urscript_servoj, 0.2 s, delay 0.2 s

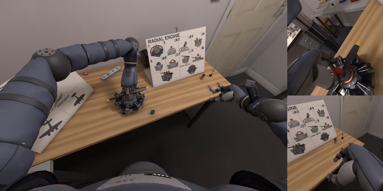R joints -27 58 19 134 39 -55 82, 449 -331 171, 35 51 -79, 82 -58 0, 21, tips 15 22 124, 15 72 125, 7 43 74, -10 40 66, -21 39 60. L joints 85 11 -102 59 117 -105 -139, 511 83 129, 0 -1 -100, 99 -12 0, 23, tips 16 -27 125, 25 -65 125, 5 -64 125, -10 -43 56, -22 -42 50. Torso joints 745. Base. Head 0 54. Camera 123 0 626, 58 0 -81, 0 -100 0
servoj([-0.4779, 1.0186, 0.3305, 2.3373, 0.6759, -0.9560, 1.4335]) # right
rq_move(199) # right
set_thumb([0.015, 0.022, 0.124]) # right
set_index([0.015, 0.072, 0.125]) # right
set_middle([0.007, 0.043, 0.074]) # right
set_ring([-0.010, 0.040, 0.066]) # right
set_little([-0.021, 0.039, 0.060]) # right
servoj([1.4871, 0.1922, -1.7751, 1.0301, 2.0420, -1.8271, -2.4181]) # left
rq_move(194) # left
set_thumb([0.016, -0.027, 0.125]) # left
set_index([0.025, -0.065, 0.125]) # left
set_middle([0.005, -0.064, 0.125]) # left
set_ring([-0.010, -0.043, 0.056]) # left
set_little([-0.022, -0.042, 0.050]) # left
set_torso([0.745])
set_base([0.000, 0.000, 0.0000])
set_head([0.0002, 0.9504])

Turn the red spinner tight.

servoj([-0.4751, 1.0213, 0.3317, 2.3422, 0.6766, -0.9626, 1.4375]) # right
set_thumb([0.016, 0.021, 0.124]) # right
set_middle([0.007, 0.044, 0.074]) # right
set_ring([-0.010, 0.040, 0.065]) # right
set_little([-0.021, 0.039, 0.059]) # right
servoj([1.4829, 0.3085, -1.7389, 1.1090, 2.1500, -1.6601, -2.0619]) # left
rq_move(162) # left
set_thumb([0.015, -0.021, 0.125]) # left
set_index([0.023, -0.071, 0.125]) # left
set_middle([0.005, -0.071, 0.125]) # left
set_ring([-0.010, -0.041, 0.062]) # left
set_little([-0.021, -0.040, 0.055]) # left
set_torso([0.744])
set_base([0.000, 0.000, 0.0003])
set_head([0.0025, 0.9506])
